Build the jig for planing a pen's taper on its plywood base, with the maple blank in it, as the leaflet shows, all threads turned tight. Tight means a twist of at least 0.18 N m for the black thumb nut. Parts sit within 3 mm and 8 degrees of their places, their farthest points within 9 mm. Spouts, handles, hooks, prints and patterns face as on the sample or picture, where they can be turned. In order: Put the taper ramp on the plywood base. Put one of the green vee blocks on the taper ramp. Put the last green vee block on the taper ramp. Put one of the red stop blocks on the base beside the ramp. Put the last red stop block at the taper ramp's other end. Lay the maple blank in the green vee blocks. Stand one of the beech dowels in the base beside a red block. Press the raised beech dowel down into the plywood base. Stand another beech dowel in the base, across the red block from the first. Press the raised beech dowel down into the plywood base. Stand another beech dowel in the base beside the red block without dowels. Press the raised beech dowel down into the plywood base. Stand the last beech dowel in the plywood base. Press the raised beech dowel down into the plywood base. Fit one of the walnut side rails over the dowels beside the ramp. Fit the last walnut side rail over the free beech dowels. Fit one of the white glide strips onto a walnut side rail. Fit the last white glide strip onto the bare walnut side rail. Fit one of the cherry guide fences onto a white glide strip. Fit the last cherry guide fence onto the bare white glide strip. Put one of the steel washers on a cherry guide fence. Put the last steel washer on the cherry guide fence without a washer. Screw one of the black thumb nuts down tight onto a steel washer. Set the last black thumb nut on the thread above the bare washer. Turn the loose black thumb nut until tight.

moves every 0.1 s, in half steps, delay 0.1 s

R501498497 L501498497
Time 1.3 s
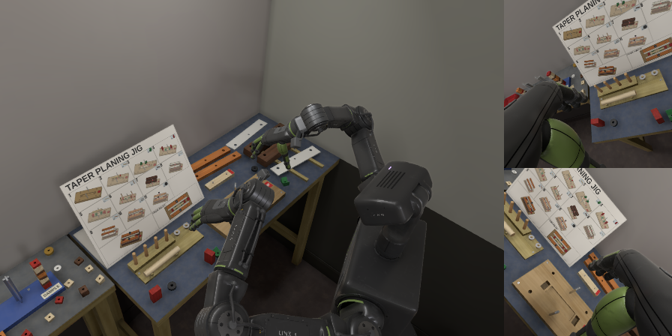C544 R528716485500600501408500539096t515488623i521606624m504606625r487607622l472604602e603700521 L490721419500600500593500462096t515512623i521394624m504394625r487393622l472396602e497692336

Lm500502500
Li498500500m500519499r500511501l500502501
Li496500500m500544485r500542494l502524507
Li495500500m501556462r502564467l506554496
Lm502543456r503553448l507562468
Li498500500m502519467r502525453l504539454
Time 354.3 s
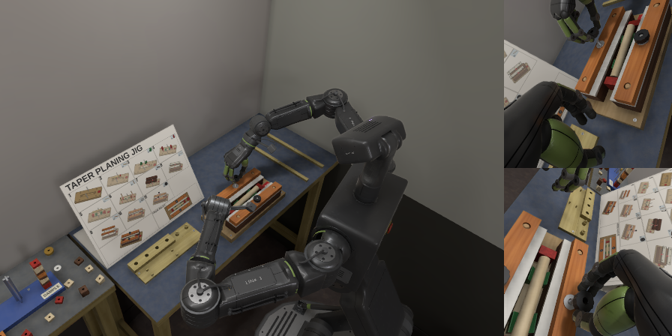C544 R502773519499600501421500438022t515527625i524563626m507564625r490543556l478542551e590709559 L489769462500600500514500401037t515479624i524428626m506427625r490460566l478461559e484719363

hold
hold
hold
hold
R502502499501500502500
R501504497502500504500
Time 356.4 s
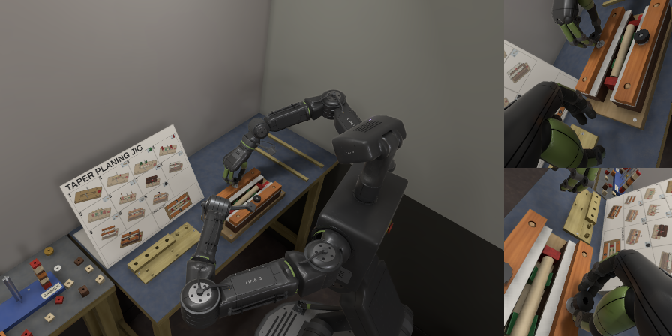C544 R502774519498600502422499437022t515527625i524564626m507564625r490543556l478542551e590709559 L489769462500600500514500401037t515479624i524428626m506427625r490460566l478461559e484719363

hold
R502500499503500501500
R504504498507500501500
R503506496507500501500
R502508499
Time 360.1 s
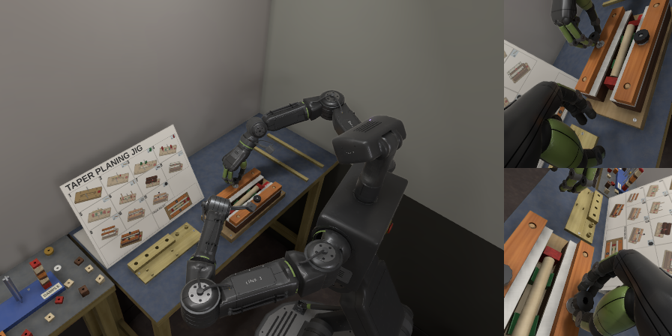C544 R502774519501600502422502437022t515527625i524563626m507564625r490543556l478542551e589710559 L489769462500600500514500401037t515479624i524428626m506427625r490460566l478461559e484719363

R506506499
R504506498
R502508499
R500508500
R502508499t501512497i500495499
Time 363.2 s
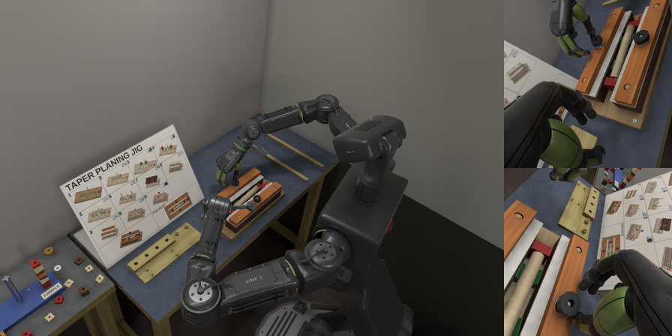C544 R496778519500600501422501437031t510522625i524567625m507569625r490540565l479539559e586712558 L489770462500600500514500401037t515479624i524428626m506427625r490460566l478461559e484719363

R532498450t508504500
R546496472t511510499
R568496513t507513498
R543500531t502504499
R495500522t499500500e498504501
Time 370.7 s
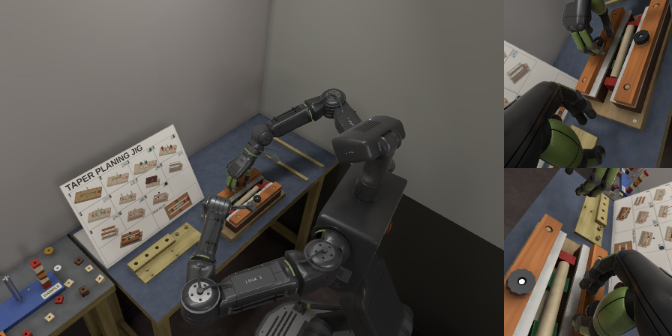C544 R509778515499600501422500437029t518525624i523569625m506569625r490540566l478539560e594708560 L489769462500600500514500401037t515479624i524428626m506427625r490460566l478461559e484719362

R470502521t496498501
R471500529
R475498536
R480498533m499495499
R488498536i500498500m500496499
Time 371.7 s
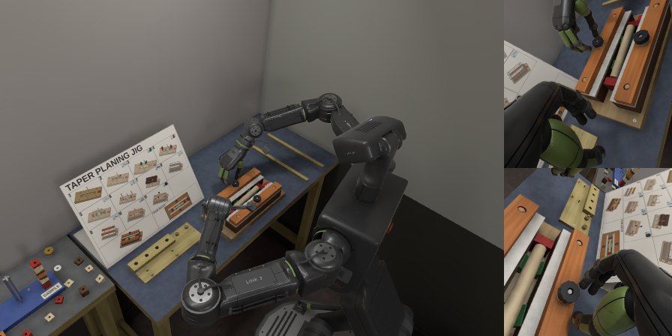C544 R495778520500600501422500437030t515524625i523568625m506569625r490540566l478539560e583711557 L489769463500600500514500401037t515479624i524428626m506427625r490460566l478461559e484719363

R541498483
R538500500t510502500
R525500502t514503500
Rt511504500
R502498499t506503499
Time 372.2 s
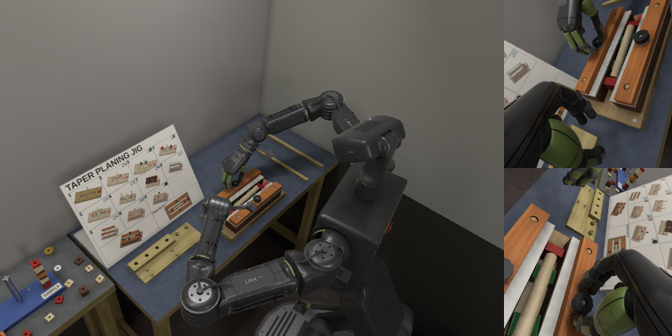C544 R502779518499600501422500437031t516523624i523569625m506569625r490540566l478539560e588710559 L490769462500600500514500401037t515479624i524428626m506427625r490460566l478461559e484719362

Rt503503500
hold
Rt500503500
Rt497500500i500496500m500495500
Rt496499500
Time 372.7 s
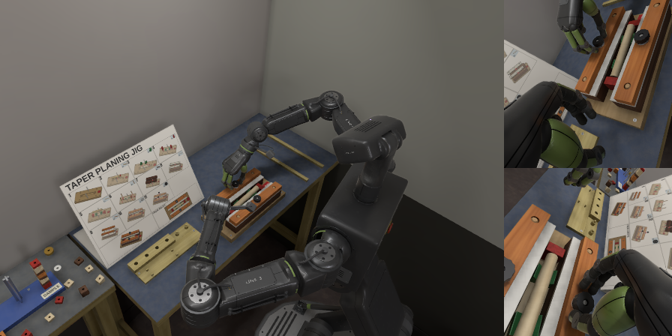C544 R502779519500600501422500437030t519524625i523569625m506569625r490540566l478539560e588710559 L489769462500600500514500401037t515479624i524428626m506427625r490460566l478461559e484719363

Rt496499500i500496500m500495500
Ri500496500m500495500
Ri500496500m500495500
Ri500496500m500499500
Ri500496500m500501499
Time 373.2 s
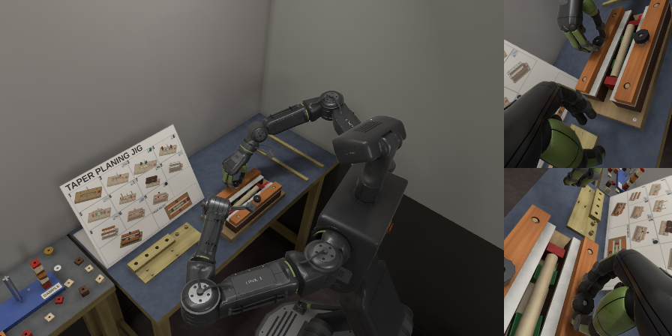C544 R502779518500600501422500437025t516522625i524562625m506562626r490540566l478539560e588710559 L489769462500600500514500401037t515479624i524428626m506427625r490460566l478461559e484719363

Ri500495500
Rt500507499i500498500m500496499
Rt501521495i499492497m500489497r500500498l501500498
Rt503534488i497486493m499484493r500500497
Rt503536486i497484493m499483492l501500497
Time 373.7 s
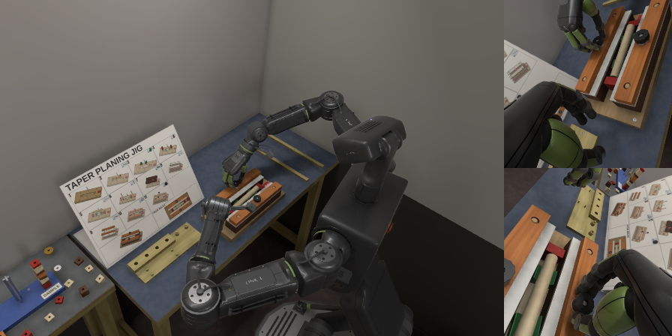C544 R502779518500600501422500437023t516524625i524560626m506562625r490540566l479539560e588710559 L489769462500600500514500401037t515479624i524428626m506427625r490460566l478461559e484719363

Rt502530489i497487494m499486493r500500497l501500497
Rt502529490i498486495r500500497
Rr500500497l500500498
Rr500500497l500500498
hold
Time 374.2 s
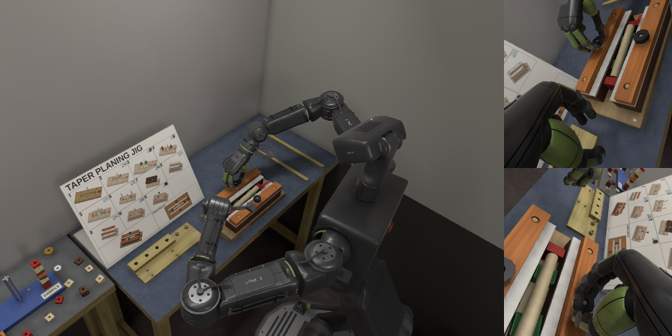C544 R502779519500600501422500437021t516526624i524560625m506561625r490540561l479540555e588710559 L489769462500600500514500401037t515479624i524428626m506427625r490460566l478461559e484719363

R502498499500506500500t501529490r500501497l500501498
R502498499500518500500
R502498499500530500500
R502498499500542500500r499501498l500501498
R502498499500552500500
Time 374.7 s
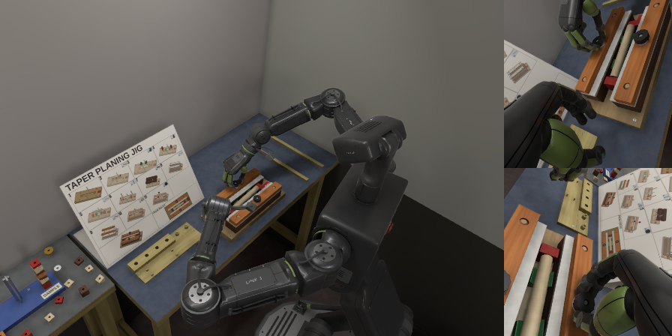C544 R502779518500600501411500455020t512526624i524559625m506562625r490541557l479541553e589705558 L489769462500600500514500401037t515479624i524428626m506427625r490460566l478461559e484719363

R502498499500556500500t507532488i497485494m499482492e496488495
R502498499500556500500t511537484i496483493m499479490r500502499e500520504
R501498502500560500500t514539482i496484492m499477488
R501498502500558500500t516539483
R503496501501546502500
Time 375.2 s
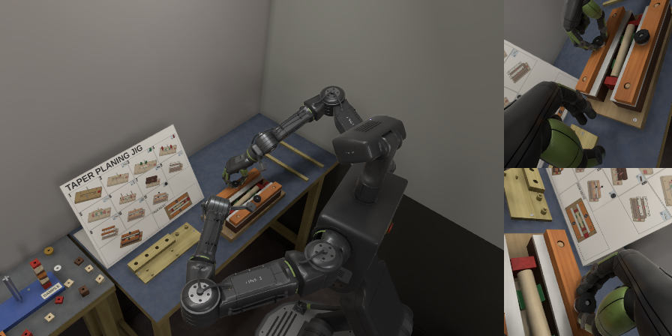C544 R502779518500600501400500506018t507528623i524558624m501563625r490543556l478541551e587705557 L489769462500600500514500401037t515479624i524428626m506427625r490460566l478461559e484719363

R501496502501530502500
R502498499500498500500t518538483i495481492m506480490
hold
hold
hold
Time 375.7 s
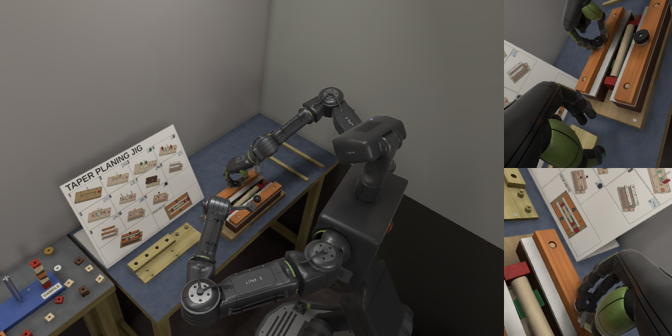C544 R502779518499600501401499511018t508528623i521561625m499561625r490543556l478541551e587706557 L489769462500600500514500401037t515479624i524428626m506427625r490460566l478461559e484719363

hold
Rt517536485i499481492
Rt508517496i500491497m504490496
R503498501t500499500i499501500m500501500
Rt499497500i499503500m499503500
Rt500496500i499505500m498504500
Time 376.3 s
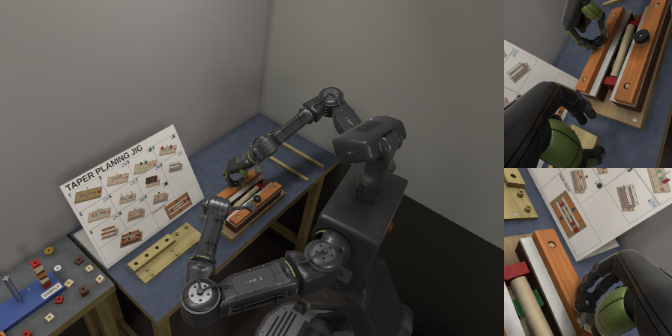C544 R502778518499600501401499512022t507526624i522562625m499563625r490543556l478541551e587706557 L489769462500600500514500401037t515479624i524428626m506427625r490460566l478461559e484719363

Rt503492500i499510500m501510500r500499502l500499502
Rt506494500i500511500m503511500r500498506l500498505
Rt505497501i501508500m505507500r500499505l500499504
Rt504501501i501502500m505502500r500499503
Ri501499500m504499500r500500502l501499503
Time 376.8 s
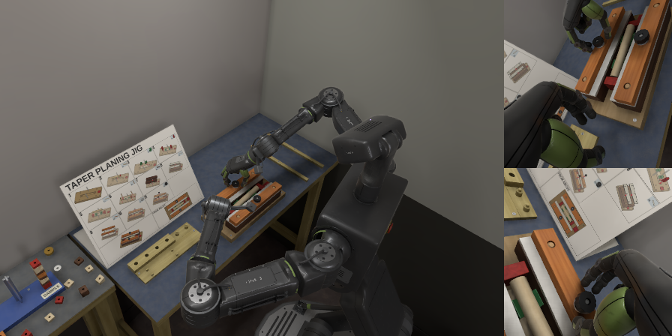C544 R502779518499600501401499512040t513519624i523574625m502573625r490541561l478540555e587706557 L489769462500600500514500401037t515479624i524428626m506427625r490460566l478461559e484719363

Rm503499500r500500502
Rt501501500r500500502l501499503
Rm501500500r500500502
Rt501498500i500502500m501503500r500500502
R503482501t501486500i500514500m500514500r500500502l500500501
R505460502m500514500
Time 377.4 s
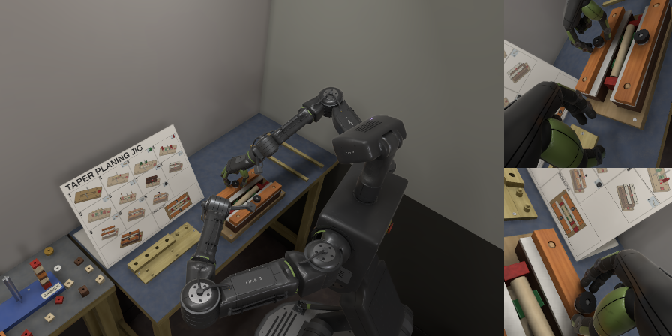C544 R502779518499600501401499512037t515521625i523573625m506573625r490541564l479539559e587706557 L489769462500600500514500401037t515479624i524428626m506427625r490460566l478461559e484719363

R516440515r500499501
R530426532r500499501e550462508
R548430551
R560446563
R564468572
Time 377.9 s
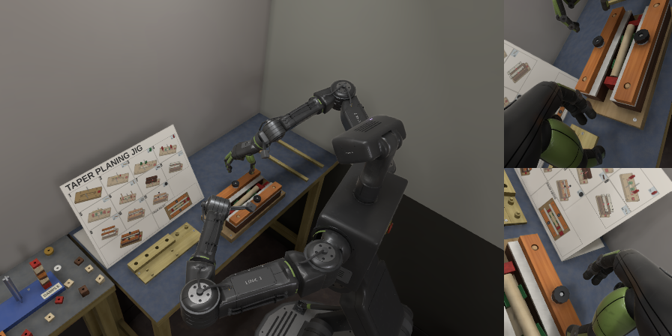C544 R507763525499600501401499512065t515507625i523586625m506587625r490540566l479539559e598698559 L489769462500600500514500401037t515479624i524428626m506427625r490460566l478461559e484719363

R565488573
R555498561e573512506
R540500543e551506501
R522496523e527508501
R510498507
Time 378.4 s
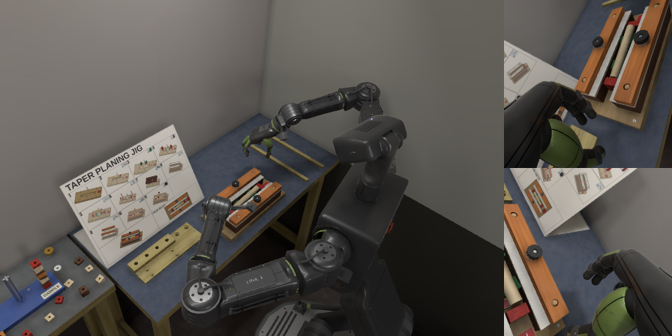C544 R523759543499600501401499512065t515507625i523586625m506587625r490540566l479539559e622702562 L489769462500600500514500401037t515479624i524428626m506427625r490460566l478461559e484719363

hold
hold
hold
hold
hold
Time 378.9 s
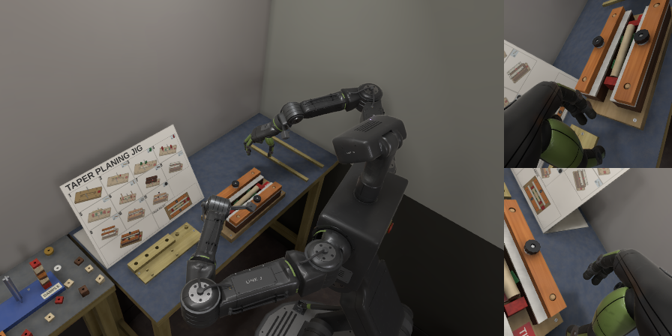C544 R524759544500600501401499513065t515507625i523586625m506587625r490540566l479539559e622702562 L489769462500600500514500401037t515479624i524428626m506427625r490460566l478461559e484719363

hold
hold
hold
hold
hold
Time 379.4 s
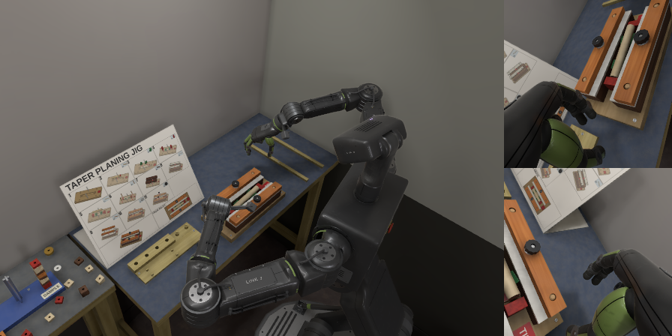C544 R524759544500600501401499513065t515507625i523586625m506587625r490540566l479539559e622702562 L489769462500600500514500401037t515479624i524428626m506427625r490460566l478461559e484719363

done
